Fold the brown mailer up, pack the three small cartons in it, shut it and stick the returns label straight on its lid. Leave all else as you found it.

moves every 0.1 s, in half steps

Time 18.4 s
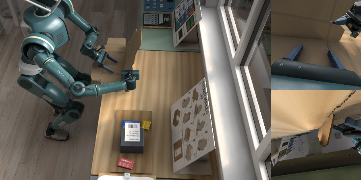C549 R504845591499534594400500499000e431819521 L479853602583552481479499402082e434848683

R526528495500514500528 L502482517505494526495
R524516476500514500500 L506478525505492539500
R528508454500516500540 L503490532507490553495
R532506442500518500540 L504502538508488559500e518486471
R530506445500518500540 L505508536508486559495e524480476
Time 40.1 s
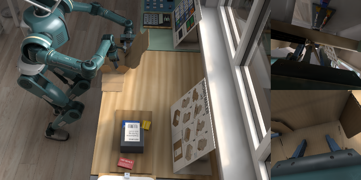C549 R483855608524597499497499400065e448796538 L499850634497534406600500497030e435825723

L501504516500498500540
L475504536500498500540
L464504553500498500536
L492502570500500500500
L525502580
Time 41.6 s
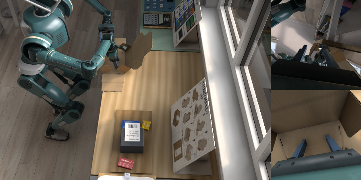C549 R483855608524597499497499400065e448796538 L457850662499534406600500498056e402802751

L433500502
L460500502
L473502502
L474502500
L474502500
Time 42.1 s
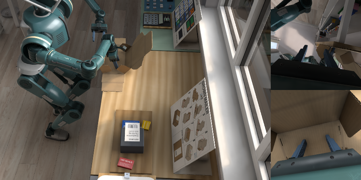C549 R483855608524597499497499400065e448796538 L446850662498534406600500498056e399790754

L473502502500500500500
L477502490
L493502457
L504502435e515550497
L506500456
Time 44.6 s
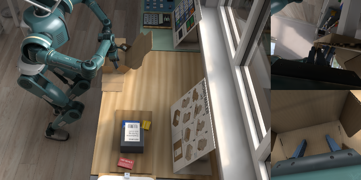C549 R483855608524597499497499400065e448796538 L460849635498534406600499497007e417812744

hold
L503502500500500500500
hold
L504502501
hold
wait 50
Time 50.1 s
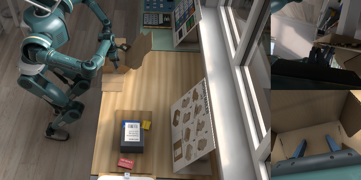C549 R483855608524597498497499400065e448796538 L461849635499534406600500498006e417812744

L503502500500502500510
L494502501
L489502501500502500519
L498502506
R501524498504500505503 L512502514499500502531
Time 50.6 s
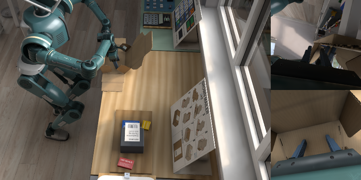C549 R483855608524597498497499400065e448796538 L459849635498534406600499498029e416811744

R498494496508504509500 L523502533
R493458492515508514505 L527502551
R490416487527520524500 L506500568
R483400482536530535506 L485500582503500500482
R481418478546536545500 L484496589510494500500
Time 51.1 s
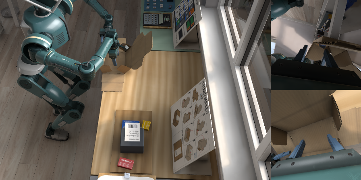C549 R480840606507599514482515403078e445792530 L462849651498534406600500498054e409805749

R481442475554542552506 L495490592517486501464
R484460472557544557500 L500486596523482503500
R486468472557544557506 L506488600523482503471
R491476475556544556500 L528498595520484503500
R496484479556544556506 L552514583518486503481
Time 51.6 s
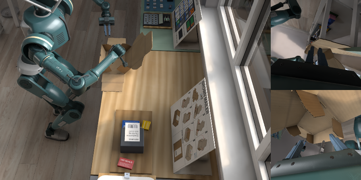C549 R476829599480573565433538436090e433803514 L464847677511552415599500513009e397785754

R503494482557544557500 L567538557513490503500
R508502483556544556506 L566554528507494500500
R512508484556544556500 L548554507
R515512484555544553503 L525542494503500500500
R515512484546538545500 L509526492
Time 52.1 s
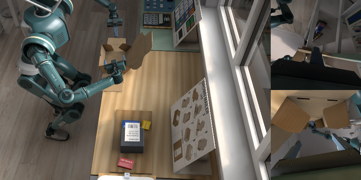C549 R479829595491519598402515488105e417820507 L477858684514557419598501518000e404797752

R513512487534528534500
R506520495521514519500
R501530498
R499524502
R499516502500500500473
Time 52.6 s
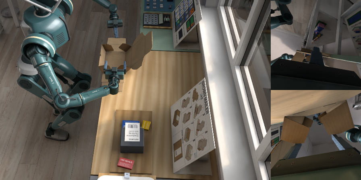C549 R480834593502501600400500502105e411828508 L478859684515557420598500518000e405798752

R494516501
R490520500499500502460
R490522500498500503460
R492524501496500505460
R493526502496500505460
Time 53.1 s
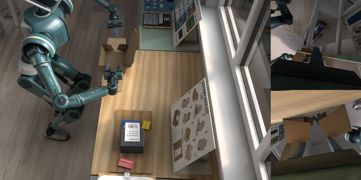C549 R478836593502500600400502502065e409829508 L478859684515557420598500518000e405798752

R494526505496500505460
R495526506496500505467
R498524506
hold
hold
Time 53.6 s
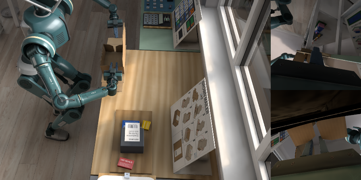C549 R478838594503500600400501503021e408830508 L478859684515557419598500518000e405798752

hold
hold
L500500500
L499498502
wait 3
R497516500496500492496
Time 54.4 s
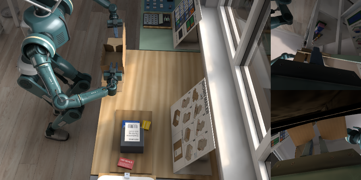C549 R478838594503500600400501503022e408830508 L477859684515557420598500518000e404798752

R497518500496500482492
R499518502497498478500
R499518502496498479500e500502503
R499516502497500488500e501498498
Re501498498
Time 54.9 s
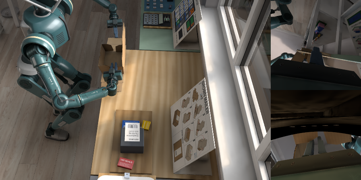C549 R478839594503501600402519503014e408831509 L477859684515557420598500518000e404798752

hold
L500500500
R500512500497500508514
R499506502498500536500
R498498503498500564528
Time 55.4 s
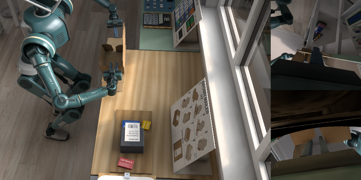C549 R478838595503501600400504503028e408830508 L477859684515557420598500518000e404797752

R499494502498500554500
R498494499498500529524
R498496499
R498496499497500500520
R497496500499500494500
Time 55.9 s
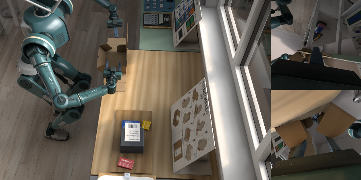C549 R477835595503502600401486503069e409827506 L477859684515557420598500518000e404797752

R496500499499500492518
R493502500499500492500
R493504500499500492500
R494506501498500493500
hold
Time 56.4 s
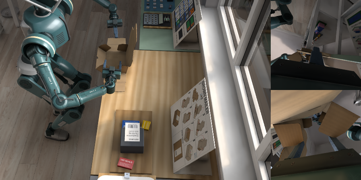C549 R476835595504501600400492504083e408827506 L477859684515557420598500518000e404797752

hold
hold
R500496500
R503486500
R504478501
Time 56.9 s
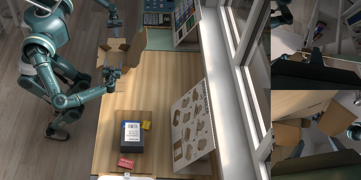C549 R476834595504502600400493504083e408826505 L477859684515558420598500518000e404797752

R504476501500498497504
R506488502501496496500
R508500503502494491514
R508504503500494490500
R508504503499496492510
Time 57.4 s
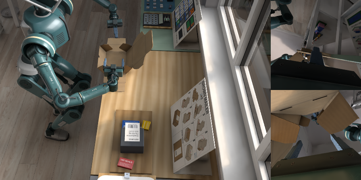C549 R478831595500502600400498500097e411826507 L477859684515558420598500518000e404797752

hold
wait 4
R498500499
hold
R498500499
hold
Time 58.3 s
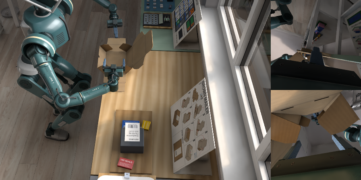C549 R478831595499502600400500499105e411826507 L477859684515558420598500518000e404797752

hold
R498510499500500500503
R496522495
R498524496
R500520497
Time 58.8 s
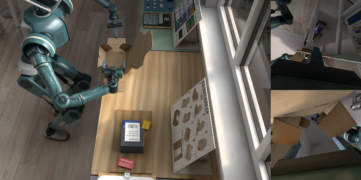C549 R478834595499501600400501499108e410827508 L477859684515557420598500518000e404797752

R501520498
R501522498498502503486
hold
R501524498498500503477
R501524498
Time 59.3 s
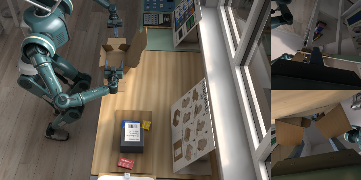C549 R478835595499501600400501499079e410828508 L477859684515557419598500518000e404797752

R500524500496500502483
R498526499
R498524499499500502484
R498526499
R499526502497500500484
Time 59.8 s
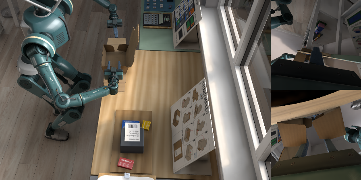C549 R478837595500500600400500500045e410829509 L477859684515557419598500518000e404797752

R499528502
R498526503497500500487
R498526503
R496522505497500500497
hold
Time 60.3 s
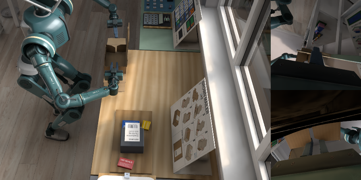C549 R478839595500501600400501500021e410830509 L477859684515557419598500518000e404797752

R496520502
hold
hold
L500502470500496500500
L500498442500494500500
L500478447500496500500
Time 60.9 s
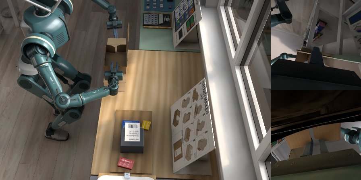C549 R478839595500501600400501500021e410830510 L477859678517558420598500520000e405799751

L502456468501500498510
L506440479509508489507
L512430484517518475515
L514426475529530459500
L514426465540540448522
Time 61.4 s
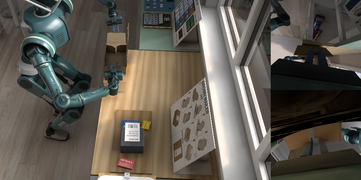C549 R478839596500501600400501500021e410830510 L479842671518564426598480507018e406795752

L517436455548546438500e539504489
L520446447551550431519
L522458441555556426500
L526470440557558423517
L530482435556556424500
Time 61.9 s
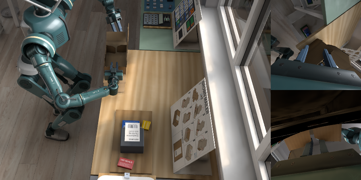C549 R478839596500501600400501500021e410830510 L483829657536578449555438444054e421800745

L530492432552552429510
L522506439544544440500
L517518448534532456500
L509532459518518476500
L503542467506506492494
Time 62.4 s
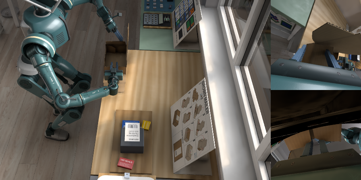C549 R478839596500501600400501500021e410830510 L489831642558571459501450414064e435807734

L500544477
L501544486503500502486
L502538491519500505500e525508474
L501534498531500506500e538498464
L500524500524500506500
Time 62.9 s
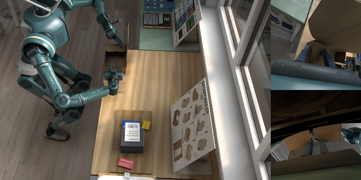C549 R478839596500501600400501500021e410830510 L489838637558573465499457410047e440811728

hold
hold
R497516498498500506500 L500516500
R496514499499500512500 L500508500
R496508499498498516500 L500506500
